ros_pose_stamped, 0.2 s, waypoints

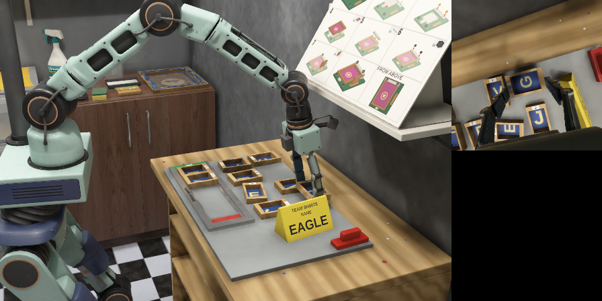R 668 -106 68, 20 5 -98, 18 -98 -1, 89. Camera 256 -1281 723, 15 90 -41, 99 -16 0
pose: {position: {x: 0.6680, y: -0.1062, z: 0.0675}, orientation: {x: -0.990, y: -0.089, z: -0.105, w: 0.016}}
gripper: {position: 0.0890}

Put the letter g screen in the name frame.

pose: {position: {x: 0.6470, y: -0.0964, z: 0.0815}, orientation: {x: -0.994, y: -0.025, z: -0.105, w: 0.009}}
gripper: {position: 0.0842}
